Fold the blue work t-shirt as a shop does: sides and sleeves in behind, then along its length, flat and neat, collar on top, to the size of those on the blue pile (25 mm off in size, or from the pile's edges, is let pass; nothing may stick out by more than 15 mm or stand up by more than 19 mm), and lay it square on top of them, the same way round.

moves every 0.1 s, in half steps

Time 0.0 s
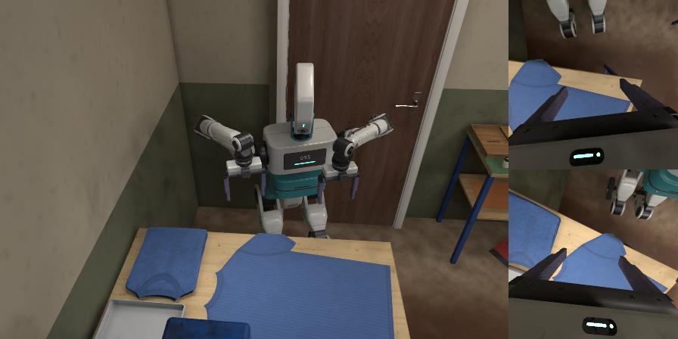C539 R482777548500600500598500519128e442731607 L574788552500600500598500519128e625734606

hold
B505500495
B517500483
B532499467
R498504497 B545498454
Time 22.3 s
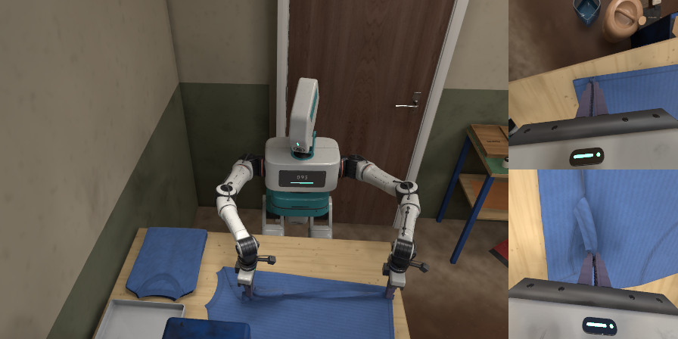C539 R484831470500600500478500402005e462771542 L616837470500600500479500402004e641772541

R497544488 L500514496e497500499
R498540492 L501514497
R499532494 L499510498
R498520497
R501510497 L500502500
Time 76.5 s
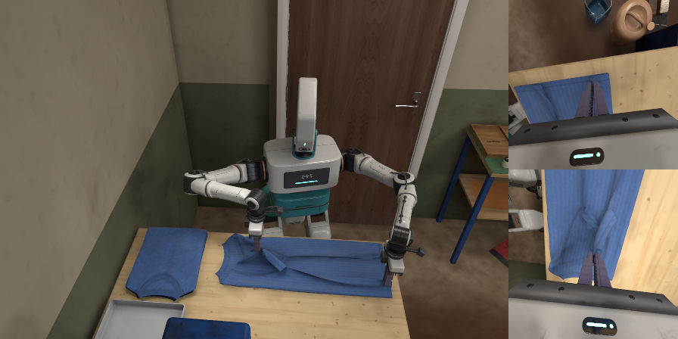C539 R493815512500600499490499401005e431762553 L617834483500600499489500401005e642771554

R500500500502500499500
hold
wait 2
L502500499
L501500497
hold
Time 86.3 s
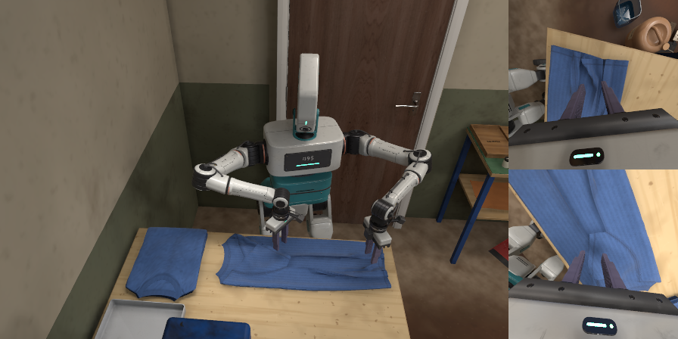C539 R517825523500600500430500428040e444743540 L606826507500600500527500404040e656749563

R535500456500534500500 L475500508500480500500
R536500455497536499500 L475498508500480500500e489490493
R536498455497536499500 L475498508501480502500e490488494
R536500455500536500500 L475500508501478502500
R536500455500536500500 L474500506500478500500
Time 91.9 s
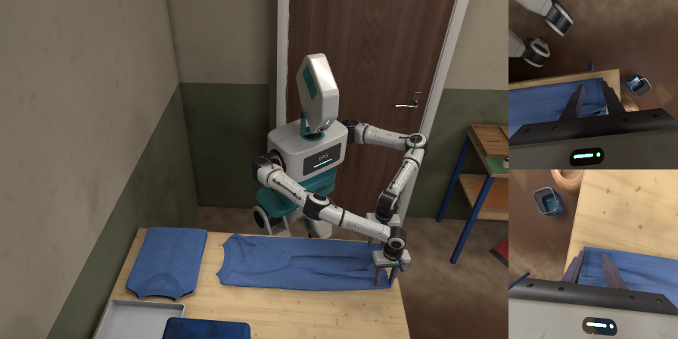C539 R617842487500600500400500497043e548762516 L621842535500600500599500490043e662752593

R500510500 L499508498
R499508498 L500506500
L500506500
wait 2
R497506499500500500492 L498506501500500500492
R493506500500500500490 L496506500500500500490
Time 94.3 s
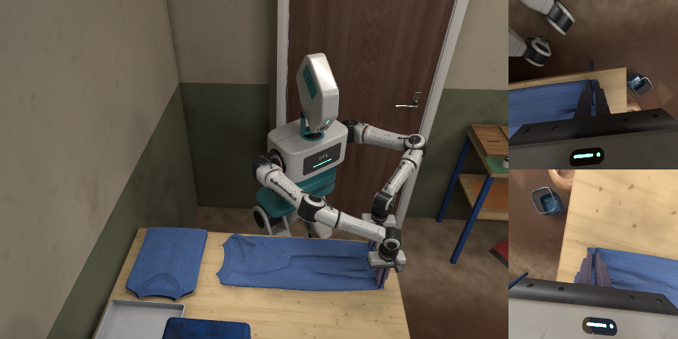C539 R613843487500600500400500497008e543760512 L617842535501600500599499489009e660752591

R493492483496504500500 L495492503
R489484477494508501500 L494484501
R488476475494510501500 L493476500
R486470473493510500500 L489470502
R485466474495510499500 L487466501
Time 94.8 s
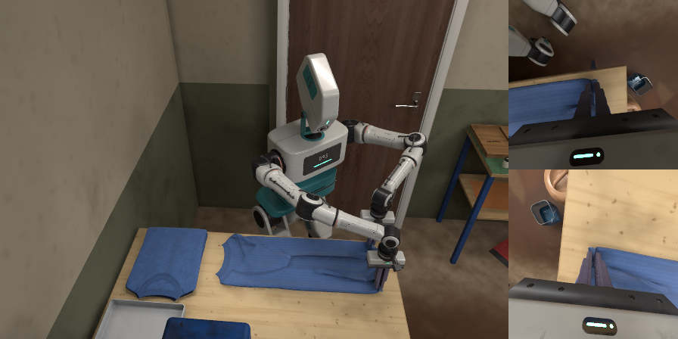C539 R609837481500600494400500505008e541757511 L615837536500600500599500489009e660749592

R482460481497508499500 L485460502
R480454489500506500500 L482456501e491470501
R474448492500506500500 L479450503
R470446492 L474446504
R466444494 L472444503
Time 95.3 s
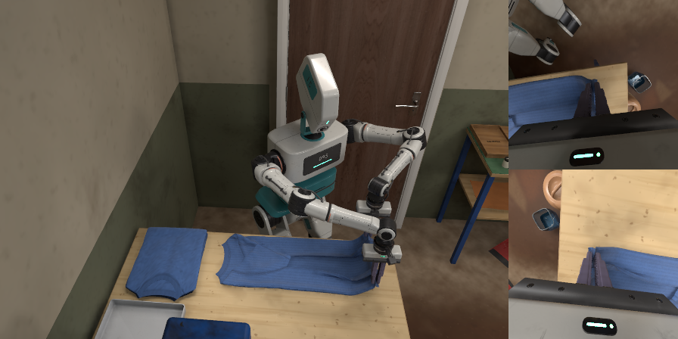C539 R602823478500600493400500510008e533749508 L609823536500600500599500489009e658742592

R465444500503502501500 L467444503
R462442502504502500500 L461442504
R456442505504500500500 L456442505
R452442505505500501500 L452442505e471466489
R450444506507500500500 L447444505e468464489
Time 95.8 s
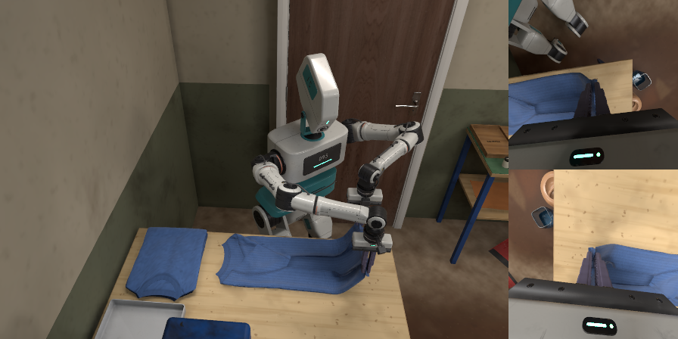C539 R591807478500600497401500510008e521740506 L597807537500600500599500489009e652734590

R446444506 L445444505e465468488
R441446507504500500500 L443446506e462470487
R440448508504500500500 L440448508501500502500e462472487
R439450506503500498500 L437452507500500504500e462476487
R437454507501500497500 L436454505500500504500
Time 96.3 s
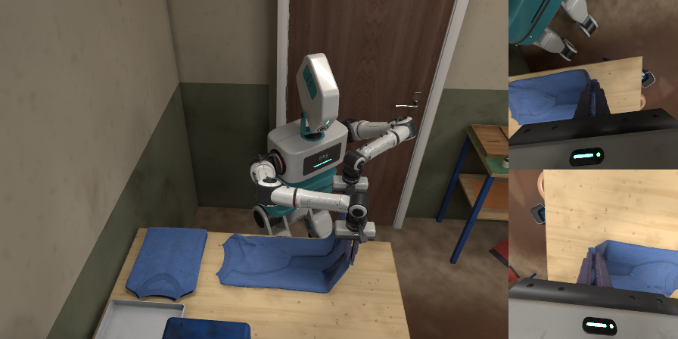C539 R574793480502600500401502510008e505733505 L580793539499600500599501489008e641726586

R434456506500500496500 L434454506500500504500
R432456507500500496500 L432456507501500506500
R434458506500500493500e426490513 L434460506501500509500
R434462506499500491500e424494517 L437462507502500511500
R435464508500502488500 L435464508501500513500
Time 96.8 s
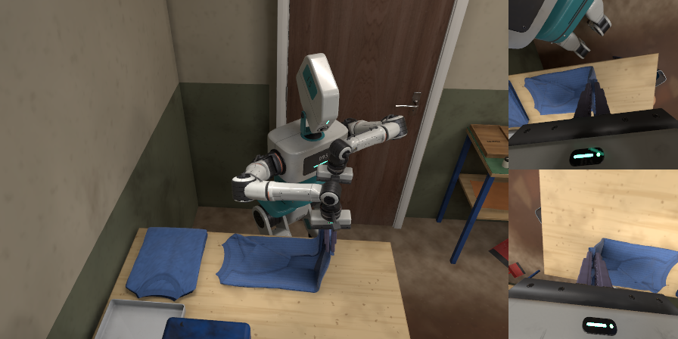C539 R556781482509600499401509510008e483731508 L562781541492600501599508489008e631721583

R435470508500502488500 L434470506502500515500
R436476505500500488500 L436476505502500515500
R436482505500500488500 L437482507502500515500e477496493
R437486507499500487500 L437486507502500515500
R440490508498500489500 L439490506502500515500
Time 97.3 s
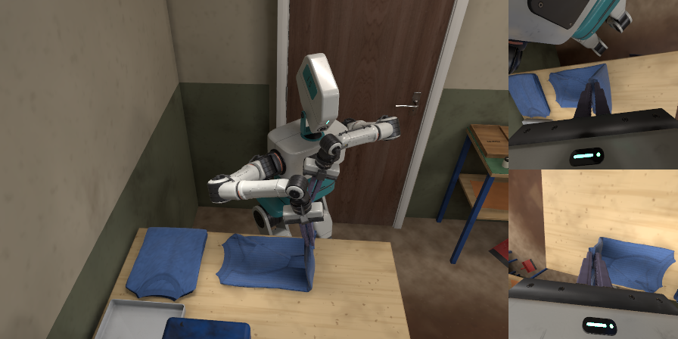C539 R538776484522597497403522511007e462737514 L545775543478598503597522490008e623721580

R443496506499500491500 L443498506500500516500
R449506504499500491500 L449504504500500516500
R452512505499500491500 L452512505501500513500
R456518505500500493500 L456518505502500511500
R461522504501500495500 L461522504502500511500
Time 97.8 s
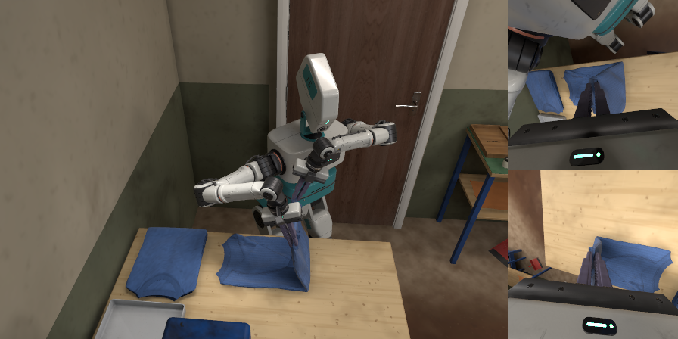C539 R525778486530595497405530510007e448748521 L531778544466594504594534490008e620724577

R467524503500500496500 L467524503502500511500e498512492
R470524501500500496500 L472524503501500509500
R476522503500500496500 L476520503500500507500
R480518502 L480518502501500506500
R489510502499500498500 L489512502
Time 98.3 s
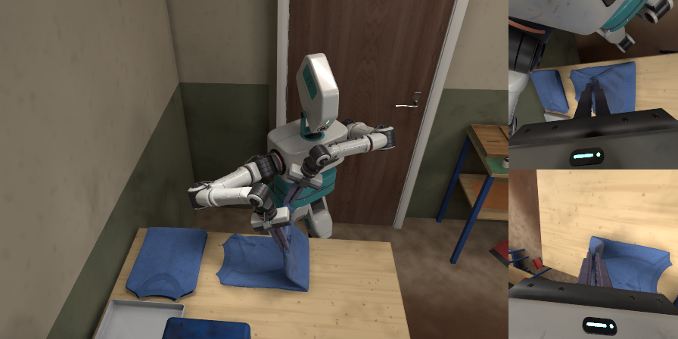C539 R518784486534594496406534510007e441755527 L524784545460591505591540490008e619728574

hold
L501500502498500501500
hold
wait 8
R502500499 B500500499
hold
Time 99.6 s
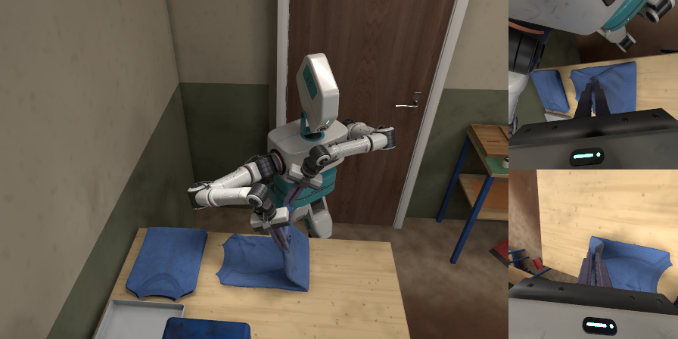C539 R518784486534594496407534510007e441756527 L524784545460591504591541490008e619728574

R502500499500498500500 L502500499 B500500497
R502500499 L502500499500498500500 B500500496
R504500500 L502500499 B500500495
R506500499 L503500498 B500500495
R511500498500498500500 L506500499500498500500 B500500494
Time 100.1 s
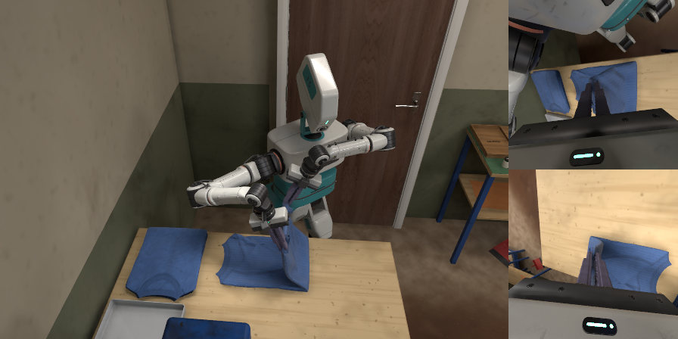C539 R517784486534594496407534511007e440755528 L524784545460591504591541489008e619728573

R512500497 L508500498 B500500492
R512500497500498500500 L506500499500498500500 B500500491
R512500497500496500500 L506500499500496500500 B500500491
R515500498 L508500498500496500500 B500500490
R519500496499496498500 L511500498500496500500 B500500488
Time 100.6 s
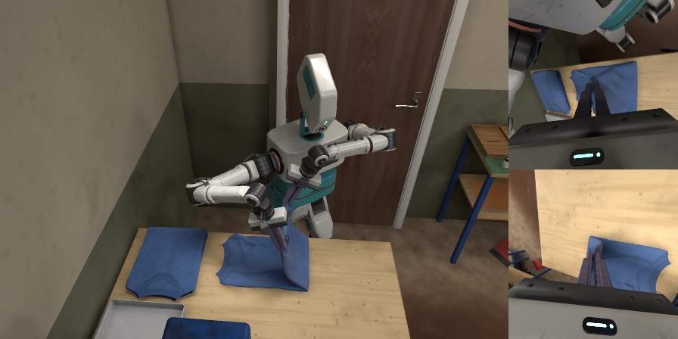C539 R516784487534594496407534512007e439753530 L523784545460591505591540489008e619728572

R519500496499496498500 L511500498500496500500 B500500487
R520498495500496500500 L511498496500496500500 B500500487
R523498496500494500500 L513498495500496500500 B500500487
R526500496500494500500 L514500496500494500500 B500500485
R526500494500494500500 L514500496501494502500 B500500484
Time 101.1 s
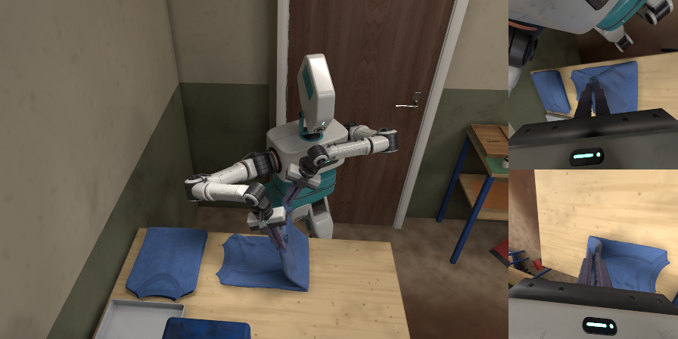C539 R515784487534594496407534512007e438751532 L523784546460591505591540488008e620727569

R526500494500494500500 L514500496501494502500 B500500484
R529500494500494500500 L517500497500494500500 B500500483
R531500493499494498500e518480487 L519500496500494500500 B500500482
R531500493499494498500 L518500494500494500500 B500500481
R533498492500494500500 L518500494502492499500 B500500481
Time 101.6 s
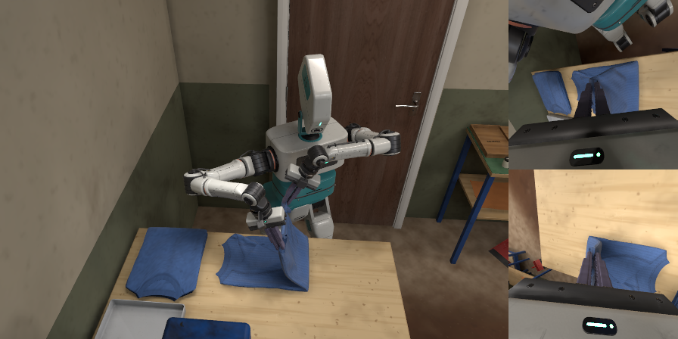C539 R514784487534594495407534512007e437746535 L522784546459591505590541488008e621727565

R535500493500492500500 L520500495502492499500 B500500480
R537500492500492500500 L520500495500492500500 B500500480
R537500492499492498500 L520500495500492500500 B500500479
R539500491499492498500 L522500494500492500500e519488512 B500500478
R539500491500492500500 L521500492500492500500e520490511 B500500478
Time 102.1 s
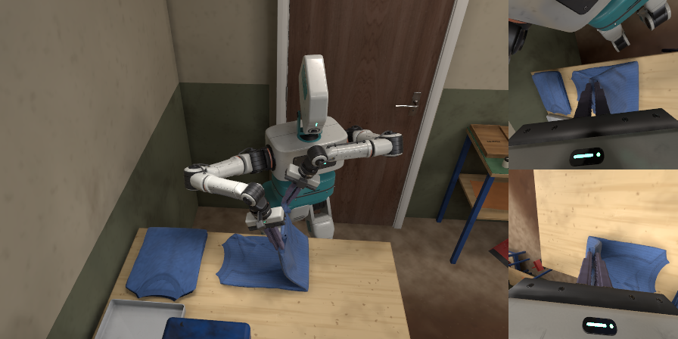C539 R514784487534594495407534513007e437742538 L522784546460591506590541488008e622726561

R540498493500492500500 L522498494500492500500 B500500478
R542500492500492500500 L524500493500492500500 B500500477
R542500492500490500500 L524500493500492500500 B500500477
R542500492499490498500 L524500493500490500500 B500500476
R543500491499492498500 L525500495500490500500 B500500476
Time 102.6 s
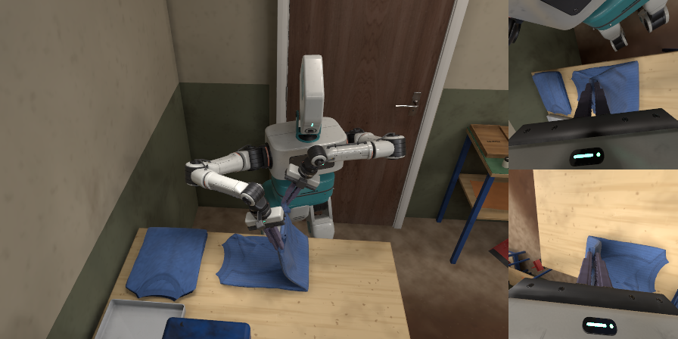C539 R513784487534594495407534513007e438739541 L522784546460591506590541487008e623725556

R543500491500492500500 L525500495500490500500 B500500476
R545500490500490500500 L524500493500490500500 B500500476
R547500489500490500500 L525500492500490500500 B500500475
R545498490500490500500 L525500492500492500500 B500500475
R546500491499490498500e536484479 L526500494500492500500 B500500475
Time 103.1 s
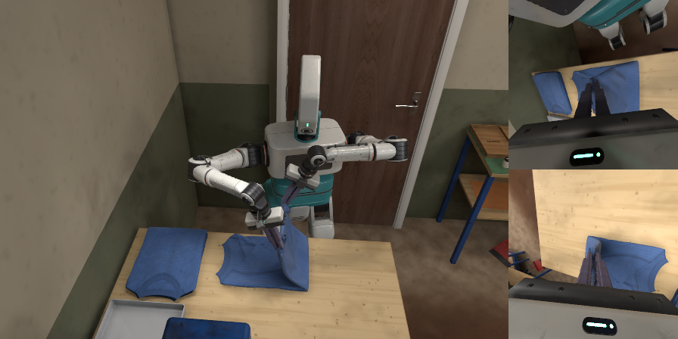C539 R513784487534594495407534513007e440737543 L522784546459591506590541487008e624724551

R546500491499490498500e534488480 L526500494500490500500 B500500476
R546498491500490500500 L526500494500490500500 B500500476
R548500490500490500500 L525500492502490499500 B500500475
R547500489499490498500 L525500492502490499500 B500500475
R545500490499490498500 L525500495500490500500e524490514 B500500475
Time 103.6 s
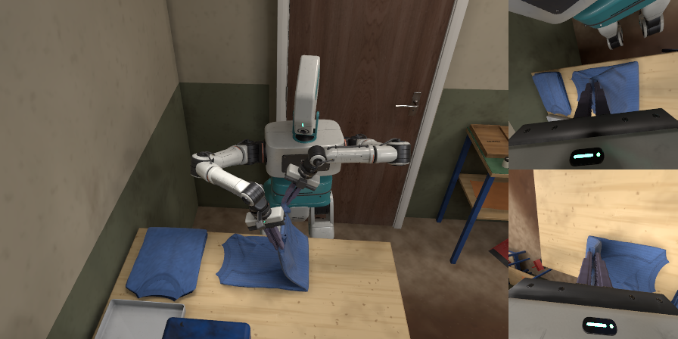C539 R514784487534594495407535513007e443734546 L522784546460591506590541487008e624724545

R545500490500490500500 L526498494500490500500 B500500476
R548498490500492500500 L525498492500490500500 B500500476
R548500490500492500500 L525502492500490500500 B500500476
R545500490500490500500 L524500493500490500500 B500500476
R543500491499490498500 L525500495499490498500 B500500477
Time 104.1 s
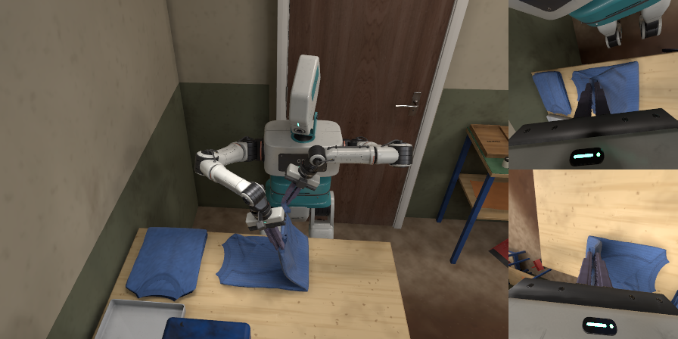C539 R514784487534594496407534513007e447734549 L522784546460591506590541488008e624723541

R544500492499490498500 L525500492499490498500 B500500477
R543500491500490500500 L525500492500492500500 B500500477
R543500491500492500500 L524500493500492500500 B500500478
R543500491498492501500 L525500495500490500500 B500500478
R542500492498492501500 L523500496500490500500 B500500479
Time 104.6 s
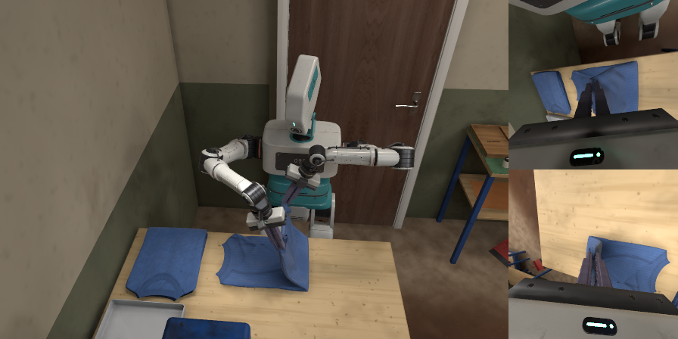C539 R515784487534594495407534512007e451734552 L522784546460591505591541488008e624723536

R542500492500490500500 L522500494500492500500 B500500480
R541500490499490498500 L524500493500492500500 B500500480
R539500491499492498500 L522500494500492500500 B500500480
R535500493500494500500 L520498495500492500500 B500500481
R535500493500492500500 L520500495500492500500e522496513 B500500482
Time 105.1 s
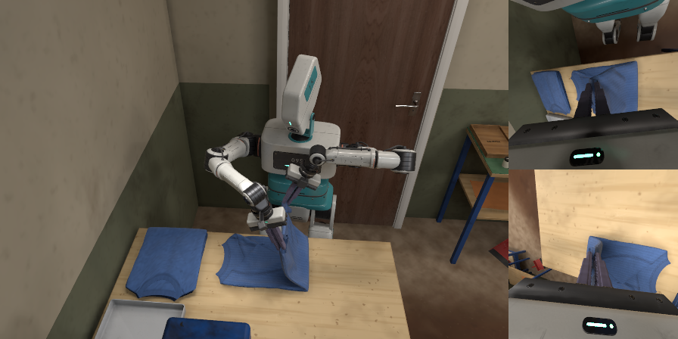C539 R515784487534594496407534512007e455735554 L523784546460591505591541488008e624723532

R537500492500492500500 L520500495500492500500 B500500483
R535500493500494500500 L518500494500492500500 B500500484
R534498494500494500500 L518500494502494499500 B500500484
R531500493500492500500 L519500496502494499500 B500500485
R529500494500494500500 L517500497500494500500 B500500486
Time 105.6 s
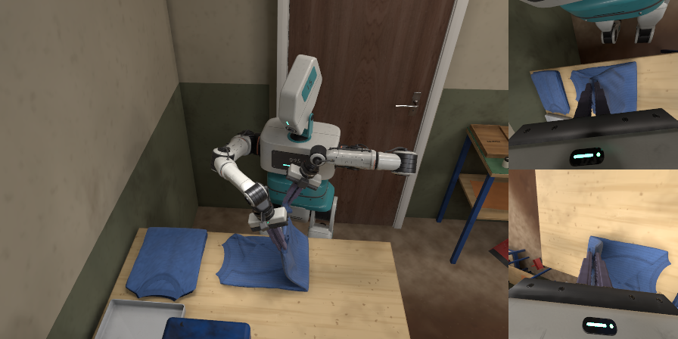C539 R516784487534594496407534511007e461736555 L523784545460591505591540489008e625723530

R529500494500494500500 L516500495500494500500 B500500487
R526500494499494498500 L514500496500494500500 B500500487
R525500495499494498500 L514500496500494500500 B500500488
R523500496500496500500 L512500497500494500500 B500500489
R523500496500496500500 L512500497 B500500490
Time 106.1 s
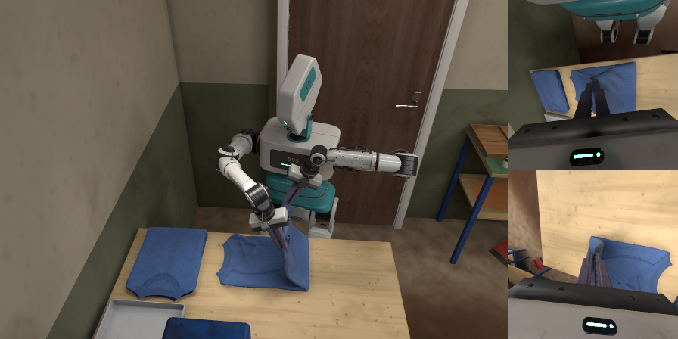C539 R517784486534594496407535511007e466737557 L524784545460591505591541490008e625724527

R521500497500496500500 L511500496500496500500 B500500491
R519500496500496500500 L510500497500496500500 B500500493
R517500497498496501500 L510498497500496500500 B500500494
R517500497498496501500 L510498497 B500500494
R512498497 L506500499500498500500 B500500495
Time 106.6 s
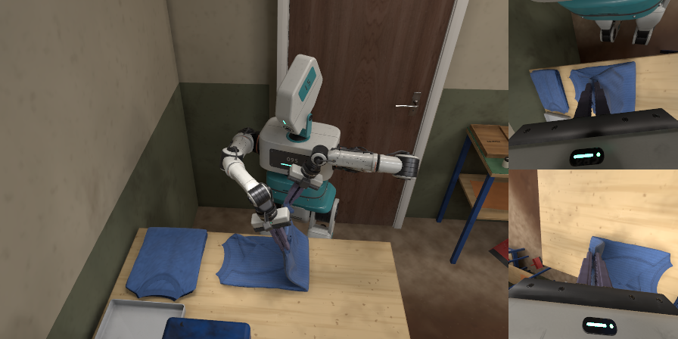C539 R519784486534594496406534509007e469737557 L524784545460591505591541490008e625725526

R510498497500498500500 L506502499500498500500 B500500496
R508500498 L506500499500498500500 B500500497
R509500499 L504500500500498500500
R506500499500498500500 L503500501
R504500500 L502500499500498500500
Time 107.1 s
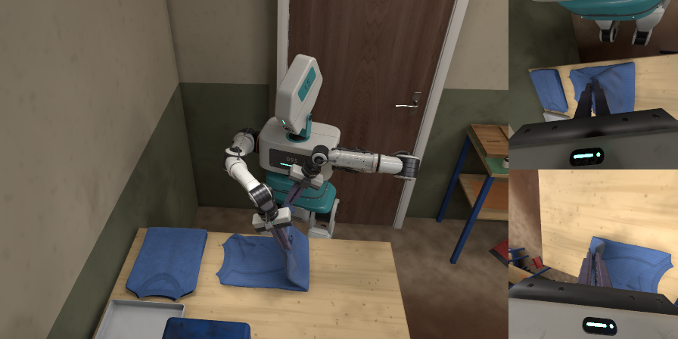C539 R520784486534594497406534508007e472738557 L525784545460591504591540491008e626725526

hold
R502500499
hold
R500500500
hold
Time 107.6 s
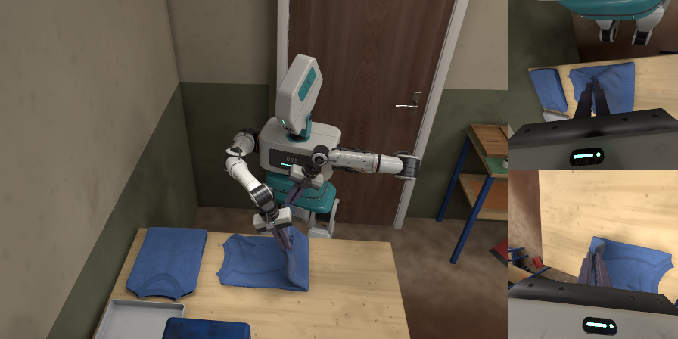C539 R520784486534594497406534508007e473738557 L525784545460591504591540492008e626725526

hold
hold
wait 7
R489504502 L491504501
R479510503501500502500 L480510502499500498500
R470516504500500504500 L472516503
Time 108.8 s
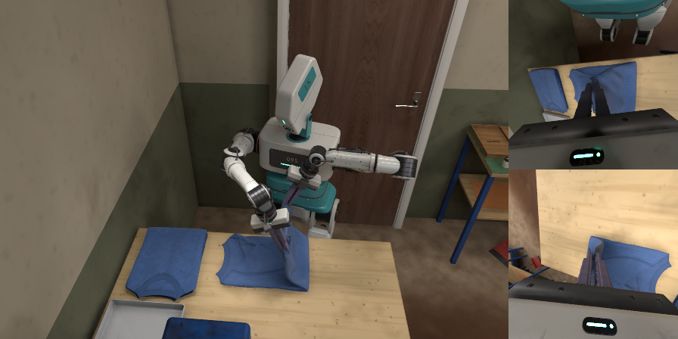C539 R517786486533594497406533508007e470738557 L522786545461592504591540492008e623724525

R464518505500502504500 L467518503501502497500
R459522505501502506500 L463522503500502496500
R454528504501502506500 L458526504
R452532505501500506500 L454530504500500496500
R450534506501500506500 L452534505500502496500
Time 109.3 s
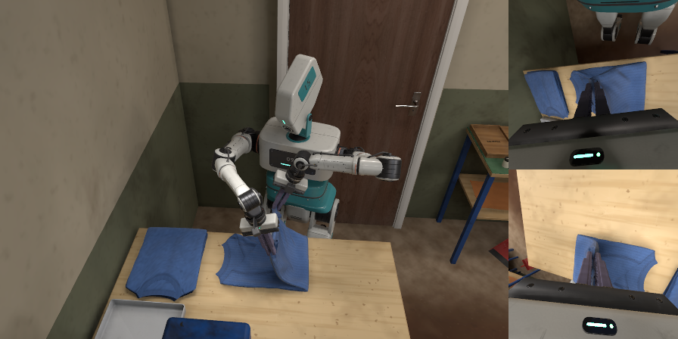C539 R505793488527596497404528510007e462740559 L511793546465593504593535491008e608722522

R450538506501500509500 L451540503500502496500e432494496
R450544506502500511500 L451544503499500494500e429496498
R450548506502500511500 L451548503499500494500e426504497
R450550506502502511500 L449550504500500496500
R449552504502502511500 L449550504498500497500
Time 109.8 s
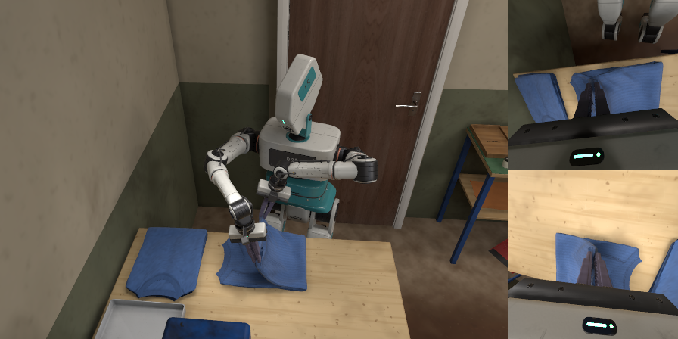C539 R491806489518598498402518511007e454743561 L497806547470595504595530490008e588723521

R450552506502500511500 L450552506497500495500
R450552506500500512500 L450552506500500496500
R450552506500500512500 L452552505500498496500
R453552507502500511500 L454552504500500496500
R455550506502500511500 L455550506500500496500
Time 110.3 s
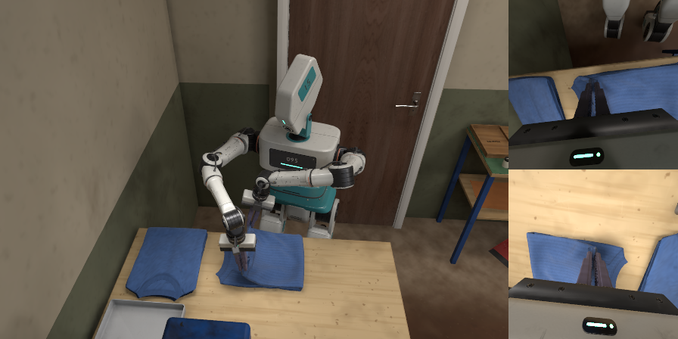C539 R478820491508600499401508511007e448748562 L484821549476597503596524490008e569730522

R458548504501500509500 L456548505498500497500
R461548504501500509500 L460546503498500497500e449524516
R464544505501500509500 L464544502
R466540506501500509500 L468540505499500498500
R473536505 L472536503
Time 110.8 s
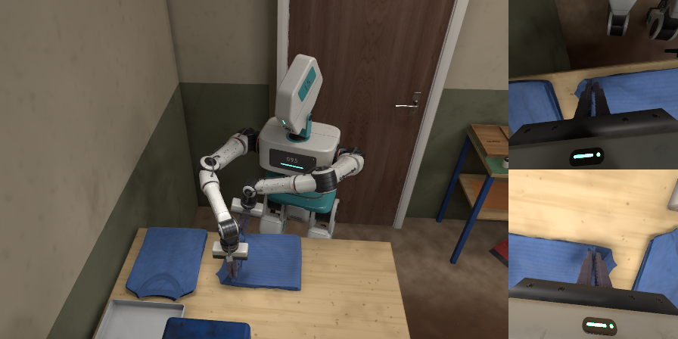C539 R468833493500600500401500511007e445753563 L474833550479598502597521489008e555738525

R476532503 L474532504500500500500
R479526501 L479526503
R482520501 L485520502
R491512501 L493512500
hold
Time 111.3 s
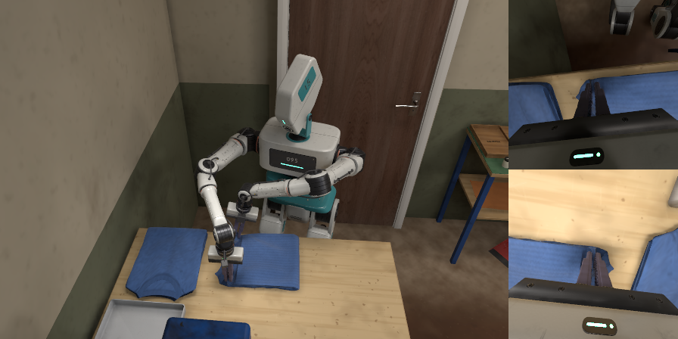C539 R463838493500600500401500511007e443756564 L470838550479598502597521489008e550744527

hold
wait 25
R500504500 L498504501
R498506501500500500513 L498506501500500500512
R496506500 L497506499
R493502500500500500527 L493504500501500502526
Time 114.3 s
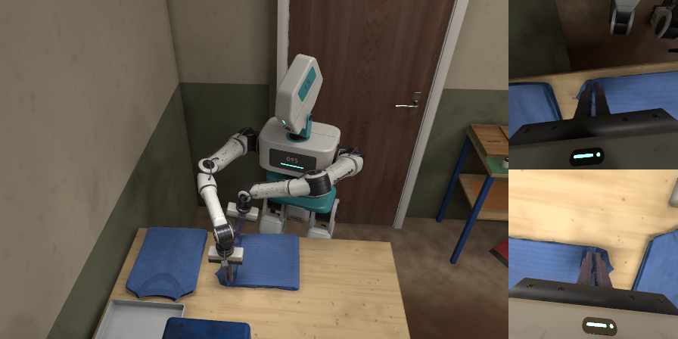C539 R463839493500600500401500511007e443756564 L470839550479598502597521489008e550744527

R488500500 L487502501
R482500501501500502532 L483500503500500504527
R479496503 L480496502
R479492503500500500504 L478494502500500504504
R478488502 L477488504500500504500
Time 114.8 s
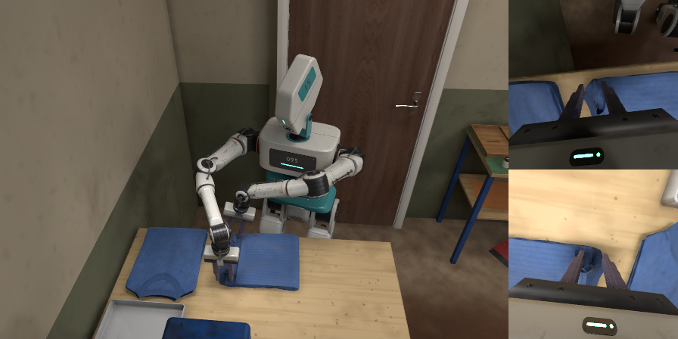C539 R459838494500600500401500511043e441756565 L465838551476597503597524490043e548746528

R482480501500500500516 L480480502500500504516e495490508
R491466501 L491466501e503480505
R503456501500500500517 L502458499500500500517e510476501
R516460500 L514460496501500497500
R528470500500500500514 L527470495499500494514
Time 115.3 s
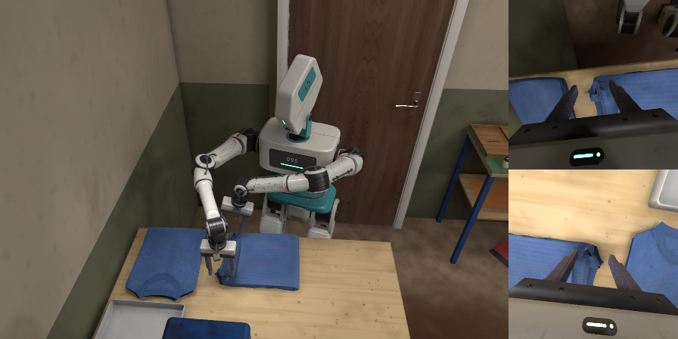C539 R458829494500600500401500511076e440752566 L464829551475597503596525490077e549741529

R537482499 L535480493498500492500
R543488498500500500513 L542488492499500491512
R547496498e522488490 L548496490501500490500
R553500499500500500511 L552500490498500489512
R556502500 L555504491498500489500
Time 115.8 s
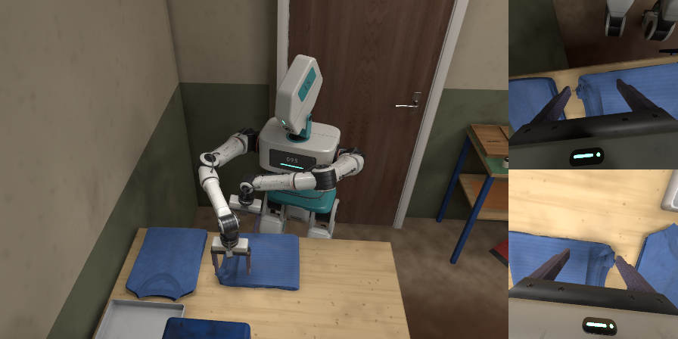C539 R470826493500600500401500511114e445749564 L476826549484599502598517489115e555737526

R557504499500500500508 L555506491498500489508e524486490
R557508499 L557508490500500488500e523486491
R558510500500500500504 L556510493500500488504
R556512500 L555512491499500491500
R554516501 L552514490499500491500
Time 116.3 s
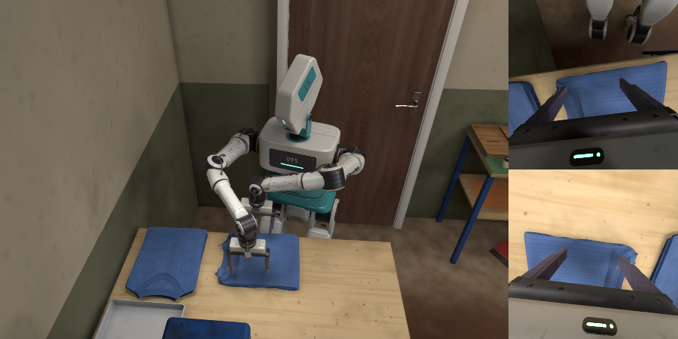C539 R485828493500600500401500511126e453749560 L491829546493600501599507489127e562734523

R548516499 L547516493499500491500
R539514500 L539516496499500494500
R523510500 L524510497500500496500
hold
hold
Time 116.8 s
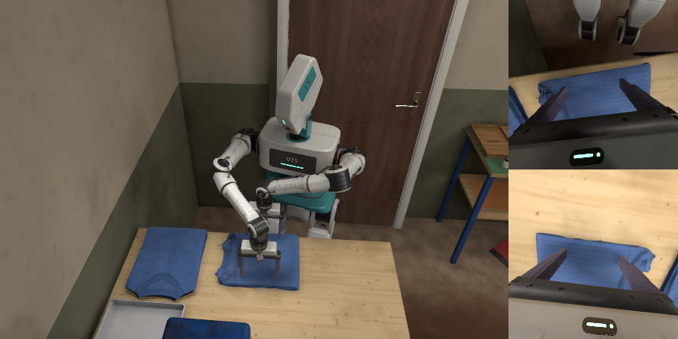C539 R494831493500600500401500511126e458751557 L500831545497600500599503489127e566734521

hold
hold
hold
R500510500 L500508500
R500520500 L500518500
